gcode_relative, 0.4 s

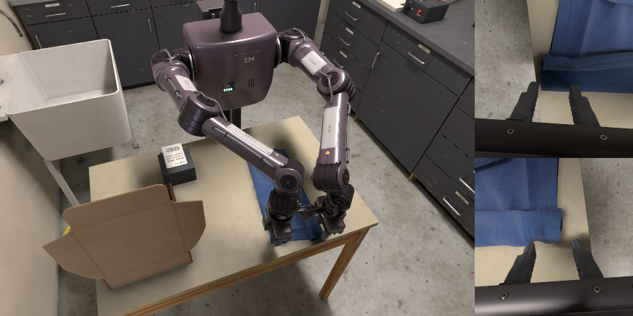R 593 -36 853, -7 1 -100, 99 -12 -7, 47. L 618 118 846, -8 1 -100, -99 12 8, 40. Base. Camera 1023 -309 1759, -64 22 -74, 32 95 0

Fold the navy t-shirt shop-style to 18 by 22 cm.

T1 G91 G1 X0.4 Y-0.5 Z-10.2 A0.0 B0.0 C0.0 S47.6
T2 G91 G1 X-0.3 Y0.3 Z-7.2
